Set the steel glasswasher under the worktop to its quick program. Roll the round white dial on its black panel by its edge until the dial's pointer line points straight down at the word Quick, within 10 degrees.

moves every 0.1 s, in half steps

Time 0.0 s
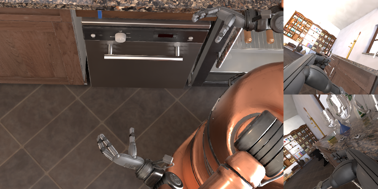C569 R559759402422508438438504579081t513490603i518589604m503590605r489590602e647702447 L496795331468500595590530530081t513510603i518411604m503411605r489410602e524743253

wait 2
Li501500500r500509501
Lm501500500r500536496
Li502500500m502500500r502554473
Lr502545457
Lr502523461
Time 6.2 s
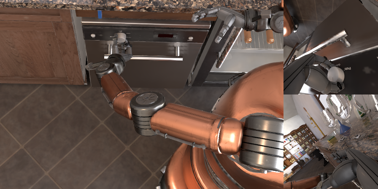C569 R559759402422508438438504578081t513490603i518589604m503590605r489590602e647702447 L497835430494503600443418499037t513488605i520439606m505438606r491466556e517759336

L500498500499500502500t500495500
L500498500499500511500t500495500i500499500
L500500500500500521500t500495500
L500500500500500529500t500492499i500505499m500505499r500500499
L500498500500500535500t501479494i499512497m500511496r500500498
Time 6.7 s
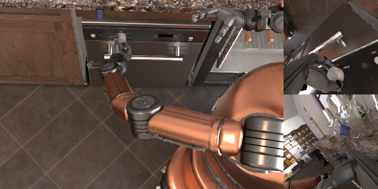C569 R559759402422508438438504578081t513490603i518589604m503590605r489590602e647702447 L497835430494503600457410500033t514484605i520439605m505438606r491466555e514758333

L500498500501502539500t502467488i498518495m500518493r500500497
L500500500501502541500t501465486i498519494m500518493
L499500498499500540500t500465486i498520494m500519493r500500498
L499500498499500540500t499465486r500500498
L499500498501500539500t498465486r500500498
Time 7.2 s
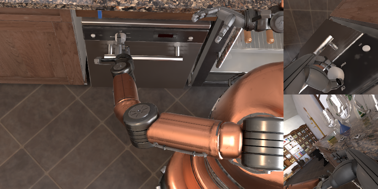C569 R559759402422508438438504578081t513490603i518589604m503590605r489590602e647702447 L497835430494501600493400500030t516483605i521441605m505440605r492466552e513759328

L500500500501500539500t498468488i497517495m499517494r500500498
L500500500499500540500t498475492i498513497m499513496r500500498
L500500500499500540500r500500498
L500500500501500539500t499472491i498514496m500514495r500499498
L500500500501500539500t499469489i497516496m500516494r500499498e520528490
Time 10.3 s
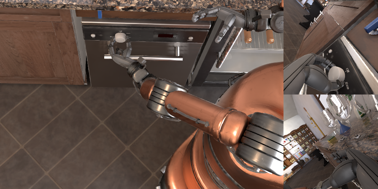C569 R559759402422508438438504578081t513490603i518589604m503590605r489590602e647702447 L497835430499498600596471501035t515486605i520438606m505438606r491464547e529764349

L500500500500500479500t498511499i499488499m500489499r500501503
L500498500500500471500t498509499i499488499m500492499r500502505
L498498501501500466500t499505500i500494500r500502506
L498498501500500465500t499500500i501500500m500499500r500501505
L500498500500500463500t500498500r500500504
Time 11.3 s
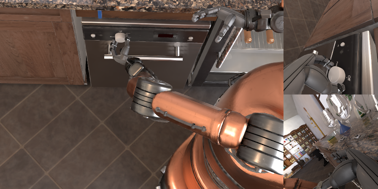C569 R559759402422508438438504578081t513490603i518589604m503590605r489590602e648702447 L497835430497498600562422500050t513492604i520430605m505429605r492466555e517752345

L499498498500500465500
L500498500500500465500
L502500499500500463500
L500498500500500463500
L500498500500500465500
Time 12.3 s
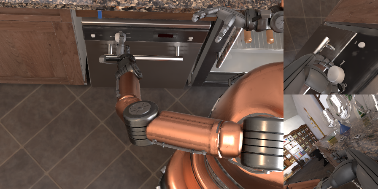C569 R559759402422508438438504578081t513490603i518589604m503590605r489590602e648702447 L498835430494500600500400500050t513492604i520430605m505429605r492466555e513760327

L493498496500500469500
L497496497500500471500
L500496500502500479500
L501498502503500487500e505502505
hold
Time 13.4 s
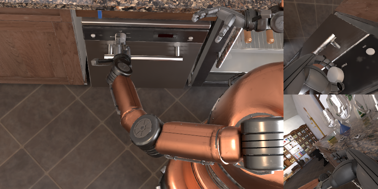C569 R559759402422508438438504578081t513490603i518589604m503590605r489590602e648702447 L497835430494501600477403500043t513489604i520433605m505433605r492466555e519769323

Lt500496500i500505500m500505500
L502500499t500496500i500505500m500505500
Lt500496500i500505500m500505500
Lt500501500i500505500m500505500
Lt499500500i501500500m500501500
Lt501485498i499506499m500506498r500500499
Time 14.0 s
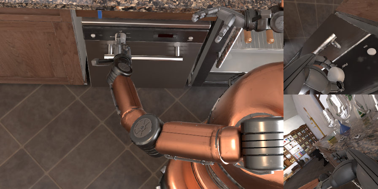C569 R559759402422508438438504578081t513490603i518589604m503590605r489590602e648702447 L497835430494502600476403500035t513487605i520439605m505439606r492466555e519769323

Lt502471492i499512497m500512495r500500497
L500498500502500506500t503463486i498517495m500517493
L500500500500500515500e489488499
L500500500499500525500t503464486i498519494m499519493r500500498
L502502499499500534500r500500498
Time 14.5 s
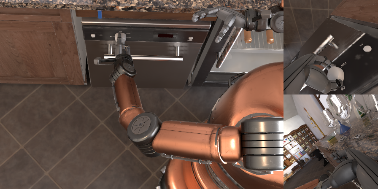C569 R559759402422508438438504578081t513490603i518589604m503590605r489590602e648702447 L497835430494501600489401500031t514483605i521440605m505440605r492466552e517766323

L504504501500502537500r500500498
L507504502500502537500r500500498
L504502501498500538500
L504502501498500538500m500517493r500499498
L502502499498500538500
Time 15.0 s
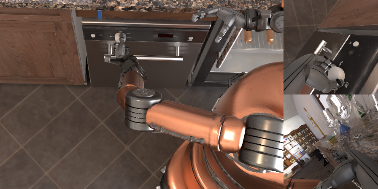C569 R559759402422508438438504579081t513490603i518589604m503590605r489590602e647702447 L497835430495498600525403500030t517484605i521441605m505441605r492466549e512752336

L502502499496500538500
L502502499497500540500t498463485m499516493r500499498
L502502499499500540500
L502502499498500538500
L504504499498500538500
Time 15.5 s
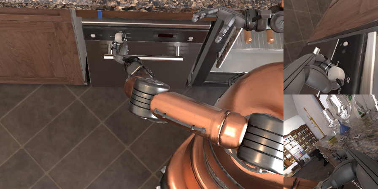C569 R559759402422508438438504578081t513490603i518589604m503590605r489590602e648702447 L497835430496498600557418500030t516484605i521441605m504441605r491464547e516751344

L504504499498500538500
L504504499496500538500t498464485r500499500
L504504499496500538500
L504504499498500538500
L504506499498500536500
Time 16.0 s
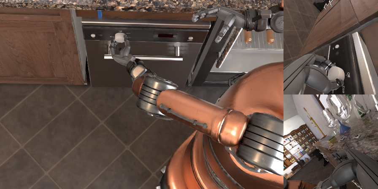C569 R559759402422508438438504578081t513490603i518589604m503590605r489590602e647702447 L497834430497497600582443501030t516484604i521441605m504441605r491463547e522756348

L504506499497500534500
L504506499497500528500t497464485
L504506499499500519500
L504506499499500511500
hold
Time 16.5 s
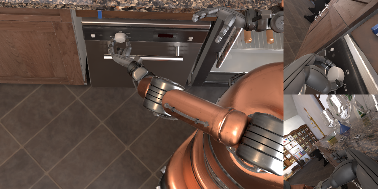C569 R559759402422508438438504578081t513490603i518589604m503590605r489590602e648702447 L497834430498497600592461501030t513484604i522441605m505440605r491463547e527761349

hold
L506508498499500496500t499474492i497513497m500513496
L506508498498500494500t499492499i499504499m500504499
L504508499498500492500t500501500i500499500m500499500
Lt500503500i501497500m499497500
L503504497499500496500t499506500i500495500m500495500
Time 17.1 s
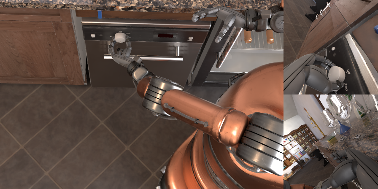C569 R559759402422508438438504578081t513490603i518589604m503590605r489590602e648702447 L497835430498498600591458501035t514486605i522439605m505439606r491463547e526761349

L504502491t499516499i500482500m500483500r500501504
L502498477t499513499i498483499m500486499
L505498459t499508499i498490499m500490499r500501504
L510494441t499501500r500501504
L517492427r500501504
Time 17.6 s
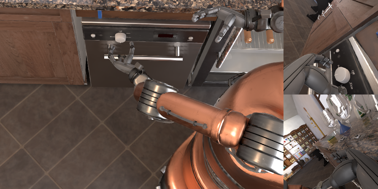C569 R559759402422508438438504578081t513490603i518589604m503590605r489590602e648702447 L499835422498498600590457501063t512499604i520423605m505424605r492465551e521758345

L523490421r500501504
L526488422
L522490440e479484479
L515492458
L509496481
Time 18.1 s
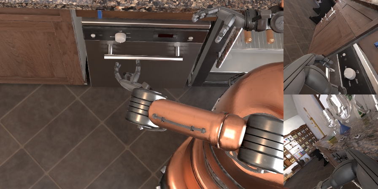C569 R559759402422508438438504578081t513490603i518589604m503590605r489590602e648702447 L504832404498498600590457501063t512499604i520423605m505423605r492466555e514754338

L502498493
hold
hold
hold
hold
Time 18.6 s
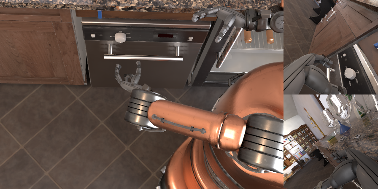C569 R559759402422508438438504578081t513490603i518589604m503590605r489590602e648702447 L504832403498498600590457501063t512499604i520423605m505423605r492466555e514754337

hold
hold
hold
hold
hold
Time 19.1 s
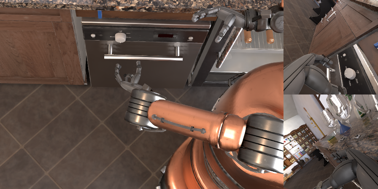C569 R559759402422508438438504578081t513490603i518589604m503590605r489590602e648702447 L504832403498498600590457501063t512499604i520423605m505423605r492466555e514754337

done
